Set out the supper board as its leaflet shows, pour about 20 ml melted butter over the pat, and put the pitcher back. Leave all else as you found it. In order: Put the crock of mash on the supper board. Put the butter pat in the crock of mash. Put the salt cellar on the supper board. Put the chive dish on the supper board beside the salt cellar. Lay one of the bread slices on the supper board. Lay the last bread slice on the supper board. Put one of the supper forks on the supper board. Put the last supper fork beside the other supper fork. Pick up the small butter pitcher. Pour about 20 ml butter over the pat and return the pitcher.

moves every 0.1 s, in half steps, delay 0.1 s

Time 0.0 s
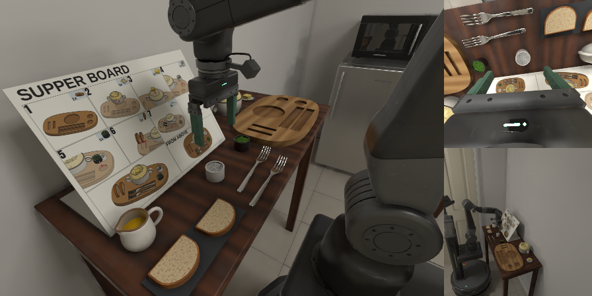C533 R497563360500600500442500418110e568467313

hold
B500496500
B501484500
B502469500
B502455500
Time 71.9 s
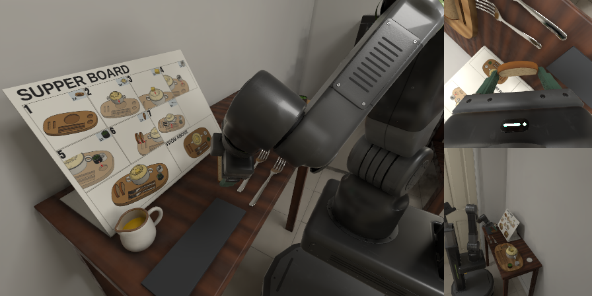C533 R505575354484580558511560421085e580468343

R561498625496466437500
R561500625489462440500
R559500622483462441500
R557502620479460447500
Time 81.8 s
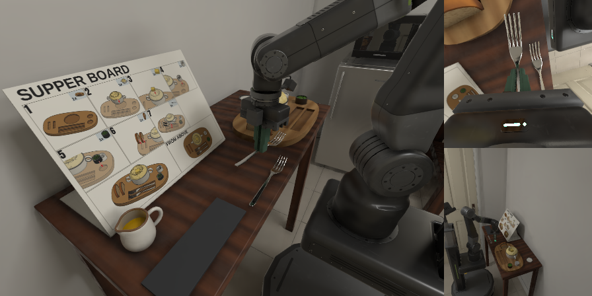C533 R527579373500600499559499419007e598468348

R537468561502576500500
R537468561500576498500
R537468559500578498500
R535470561502578498500
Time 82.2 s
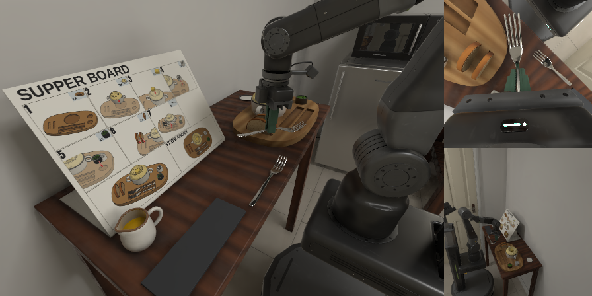C533 R534573384500600499513499401007e603468345

R537472561502576498500
R537472561500576500500
R537474561500578500500
R535476561500578498500
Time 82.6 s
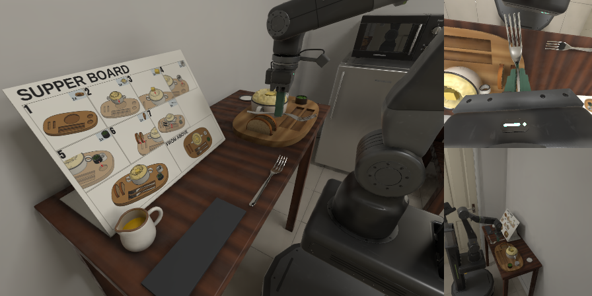C533 R542567397499600500457499410007e604468342

R535480561500576498500
R535482561502576498500
R537488559502578498500
R537492561500578500500
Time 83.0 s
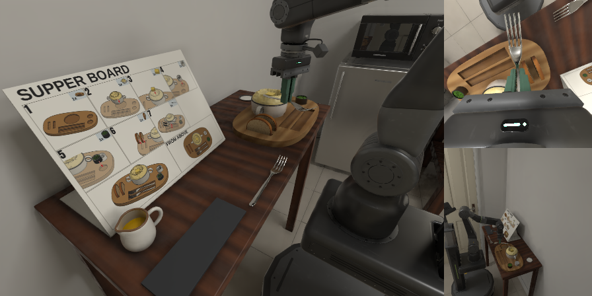C533 R550563412500600500411500454007e599468342

R537498561500576500500
R535504561500576498500
R535514559502576498500
R535528557502574498500
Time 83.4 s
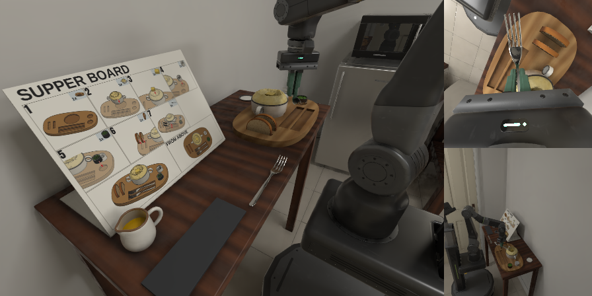C533 R557563423500600500400500502007e594467346

R532548552500566500500
R526564546500558500500
R518566531502540500500
R512558516502524500500
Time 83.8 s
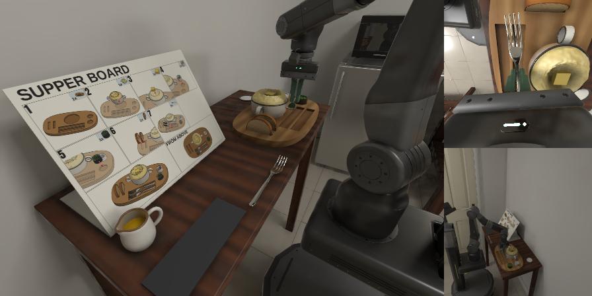C533 R564576435500600500413500550007e586468359

R505542505
R500528502
R498518498500500500500
R500512498
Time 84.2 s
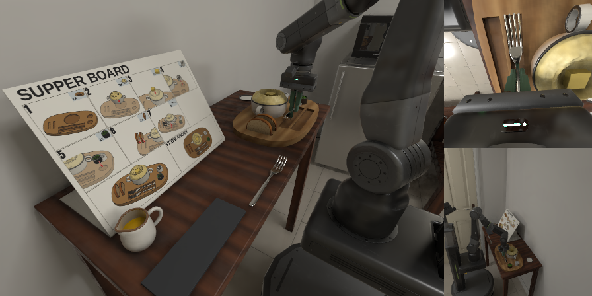C533 R564583435500600500415500553007e584469363

hold
hold
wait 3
R498500498
hold
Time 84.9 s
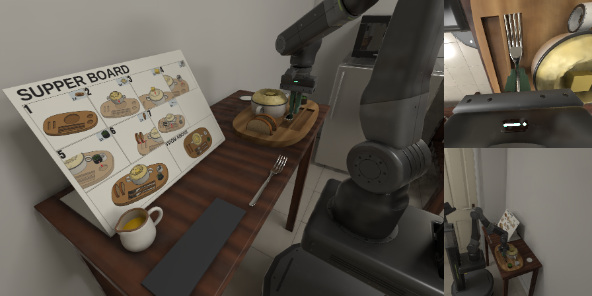C533 R564584435500600500416500554007e584469364

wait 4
R500500500
R500502500
R500506500
R500510498
